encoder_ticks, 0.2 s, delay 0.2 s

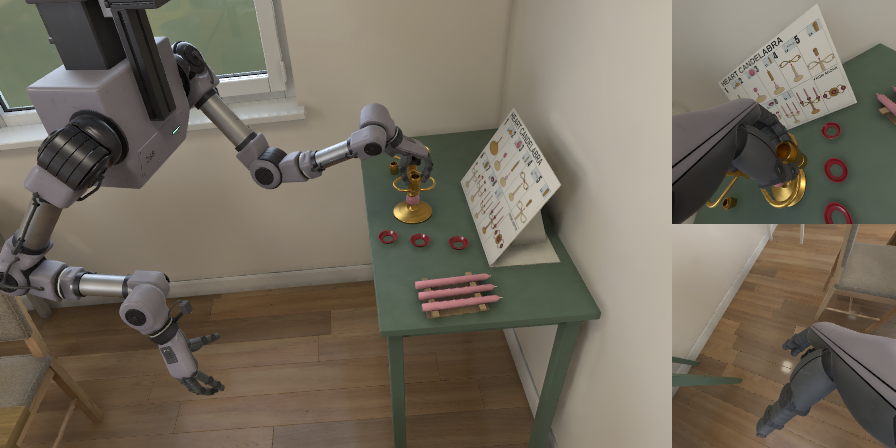R joints -46 12 132 0 -60 100, 242 -297 70, 36 55 -75, 26 -83 -49, 96, tips 15 -12 123, 26 105 124, 5 106 125, -16 106 122, -40 102 103. L joints 32 -6 83 -24 -83 28, 629 280 215, -1 0 -100, -86 -51 1, 29, tips 15 -24 124, 22 -69 126, 5 -69 125, -11 -40 59, -27 -38 55. Torso joints 520. Base. Camera 784 -922 1033, -25 74 -62, 97 24 -10
1525,2184,3550,2049,1364,3186,96,15,-12,123,26,105,124,5,106,125,-16,106,122,-40,102,103,2414,1980,2991,1774,1103,2372,29,15,-24,124,22,-69,126,5,-69,125,-11,-40,59,-27,-38,55,520,0,0,2048

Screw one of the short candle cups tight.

1525,2184,3550,2048,1365,3187,96,15,-12,123,26,105,124,5,106,125,-16,106,122,-40,102,103,2408,2105,3059,2194,1085,1919,15,16,-36,122,21,-62,125,5,-64,124,-12,-42,56,-27,-39,51,520,0,0,2048
